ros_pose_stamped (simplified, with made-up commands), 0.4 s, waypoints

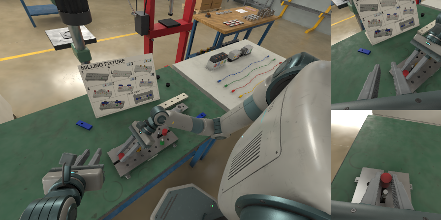R 493 72 919, 26 72 -64, 94 -34 0, 27. L 513 164 1086, 50 -61 -62, -77 -64 0, 28. Camera 220 255 1603, 29 -60 -75, -84 -54 10
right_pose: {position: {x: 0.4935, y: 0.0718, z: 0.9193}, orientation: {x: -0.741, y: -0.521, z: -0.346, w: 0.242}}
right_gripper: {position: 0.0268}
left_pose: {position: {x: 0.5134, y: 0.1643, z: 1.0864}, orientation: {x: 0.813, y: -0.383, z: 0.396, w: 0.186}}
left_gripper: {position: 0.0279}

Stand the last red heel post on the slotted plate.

right_pose: {position: {x: 0.4936, y: 0.0716, z: 0.9132}, orientation: {x: -0.741, y: -0.521, z: -0.347, w: 0.243}}
right_gripper: {position: 0.0378}
left_pose: {position: {x: 0.5132, y: 0.1642, z: 1.0864}, orientation: {x: 0.814, y: -0.383, z: 0.396, w: 0.185}}
